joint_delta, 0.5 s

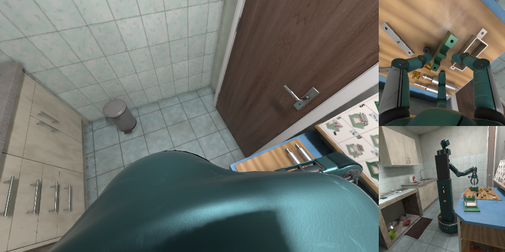R joints 97 36 78 -41 -103 -112, -46 -480 127, 0 0 -100, 100 3 0, 48, tips 0 -32 152, 28 16 152, -28 16 152. Torso joints 725. Base. Camera 91 -22 781, 45 -16 -88, -34 -94 0

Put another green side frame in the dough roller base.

R493485470504531534500t500500500i500500499m499500500 B500500500
